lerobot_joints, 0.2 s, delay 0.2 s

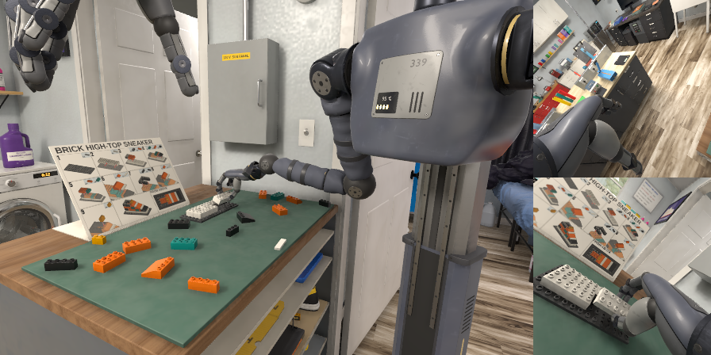R joints -26 -1 67 112 25 -37 0, 176 -656 65, 22 -35 -91, 43 -80 42, 27, tips 15 26 124, 23 68 125, 6 68 125, -10 43 56, -22 42 51. L joints 88 21 -65 91 54 -98 60, 607 53 398, 0 0 -100, -100 0 0, 96, tips 15 12 123, 21 -106 124, 4 -106 125, -13 -107 122, -28 -104 102. Torso joints 828. Base. Camera 651 352 371, -54 -82 -21, -84 54 2
{"right_j1.pos": -26.2, "right_j2.pos": -1.2, "right_j3.pos": 67.0, "right_j4.pos": 111.6, "right_j5.pos": 24.7, "right_j6.pos": -37.3, "right_j7.pos": 0.4, "right_grip.pos": 28, "right_thumb_x.pos": 15.2, "right_thumb_y.pos": 26.4, "right_thumb_z.pos": 124.0, "right_index_x.pos": 23.5, "right_index_y.pos": 68.2, "right_index_z.pos": 124.9, "right_middle_x.pos": 6.3, "right_middle_y.pos": 68.3, "right_middle_z.pos": 125.1, "right_ring_x.pos": -10.0, "right_ring_y.pos": 43.1, "right_ring_z.pos": 55.9, "right_little_x.pos": -21.7, "right_little_y.pos": 41.7, "right_little_z.pos": 50.6, "left_j1.pos": 88.3, "left_j2.pos": 21.1, "left_j3.pos": -65.3, "left_j4.pos": 91.3, "left_j5.pos": 54.1, "left_j6.pos": -97.7, "left_j7.pos": 59.7, "left_grip.pos": 100, "left_thumb_x.pos": 15.1, "left_thumb_y.pos": 12.0, "left_thumb_z.pos": 123.1, "left_index_x.pos": 21.1, "left_index_y.pos": -105.7, "left_index_z.pos": 124.2, "left_middle_x.pos": 4.0, "left_middle_y.pos": -106.2, "left_middle_z.pos": 125.3, "left_ring_x.pos": -12.5, "left_ring_y.pos": -106.9, "left_ring_z.pos": 121.5, "left_little_x.pos": -28.1, "left_little_y.pos": -104.4, "left_little_z.pos": 102.2, "t1.pos": 827.6, "forward.pos": 0.0, "left.pos": 0.0, "turn_left.pos": 0.0}

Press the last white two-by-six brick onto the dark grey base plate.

{"right_j1.pos": -25.6, "right_j2.pos": -1.4, "right_j3.pos": 67.0, "right_j4.pos": 111.3, "right_j5.pos": 24.0, "right_j6.pos": -37.2, "right_j7.pos": 0.5, "right_grip.pos": 12, "right_thumb_x.pos": 16.5, "right_thumb_y.pos": 40.4, "right_thumb_z.pos": 121.0, "right_index_x.pos": 22.7, "right_index_y.pos": 61.6, "right_index_z.pos": 123.2, "right_middle_x.pos": 6.0, "right_middle_y.pos": 61.6, "right_middle_z.pos": 123.2, "right_ring_x.pos": -10.1, "right_ring_y.pos": 43.4, "right_ring_z.pos": 55.7, "right_little_x.pos": -21.3, "right_little_y.pos": 41.7, "right_little_z.pos": 50.5, "left_j1.pos": 88.3, "left_j2.pos": 21.1, "left_j3.pos": -65.3, "left_j4.pos": 91.3, "left_j5.pos": 54.1, "left_j6.pos": -97.7, "left_j7.pos": 59.7, "left_grip.pos": 100, "left_thumb_x.pos": 15.1, "left_thumb_y.pos": 12.0, "left_thumb_z.pos": 123.1, "left_index_x.pos": 21.1, "left_index_y.pos": -105.7, "left_index_z.pos": 124.2, "left_middle_x.pos": 4.0, "left_middle_y.pos": -106.2, "left_middle_z.pos": 125.3, "left_ring_x.pos": -12.5, "left_ring_y.pos": -106.9, "left_ring_z.pos": 121.5, "left_little_x.pos": -28.1, "left_little_y.pos": -104.4, "left_little_z.pos": 102.2, "t1.pos": 827.6, "forward.pos": -0.1, "left.pos": 0.0, "turn_left.pos": 0.0}
